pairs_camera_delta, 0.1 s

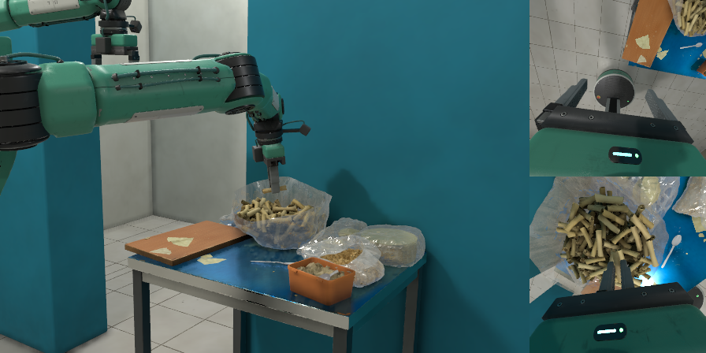R 25 27 1552, 10 95 31, 21 28 -94, 11. L -360 -219 1461, -2 98 20, 84 12 -53, 110. Camera 1237, 2 -98 -20

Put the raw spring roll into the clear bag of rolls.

R: position x=+4 y=+23 z=+30 rotation rx=+0.5 ry=+0.3 rz=-0.5 grip=-1 | L: position x=+0 y=+0 z=+0 rotation rx=+0.0 ry=+0.0 rz=-0.1
